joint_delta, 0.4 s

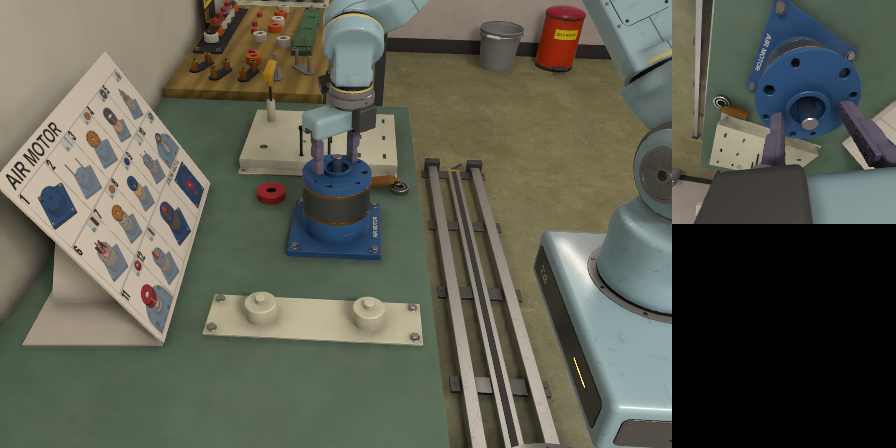R joints 66 47 56 113 -67 59 -126, 476 -208 117, 0 0 -100, 77 64 0, 55. Torso joints 586. Base. Camera 463 624 574, 3 -81 -58, -100 -5 2

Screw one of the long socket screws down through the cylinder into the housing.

R521513486429515540417467 B500500500
